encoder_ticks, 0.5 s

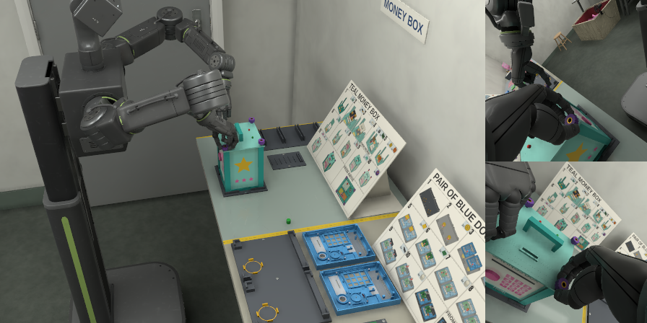R joints 119 26 -123 136 60 -75 123, 413 -71 186, 0 -1 -100, 99 -13 0, 13, tips 12 25 104, 20 50 105, 5 51 105, -8 35 47, -18 35 43. L joints 101 45 -108 113 122 -50 -51, 415 67 187, 0 0 -100, 23 97 0, 12, tips 16 -28 104, 20 -55 105, 4 -50 105, -8 -33 50, -18 -33 45. Torso joints 732. Base. Camera 198 -1426 1092, 16 80 -58, 98 -21 -2
3403,2340,645,3591,2727,1194,3445,13,12,25,104,20,50,105,5,51,105,-8,35,47,-18,35,43,3197,2560,820,3330,3434,1475,1473,12,16,-28,104,20,-55,105,4,-50,105,-8,-33,50,-18,-33,45,732,0,0,2048

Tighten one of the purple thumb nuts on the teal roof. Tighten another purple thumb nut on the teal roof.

3441,2356,621,3602,2716,1258,3385,16,12,23,104,20,52,105,5,52,105,-8,36,47,-18,35,43,3200,2563,818,3339,3430,1476,1479,14,16,-27,104,20,-56,105,4,-51,105,-8,-33,50,-18,-33,45,732,0,0,2048
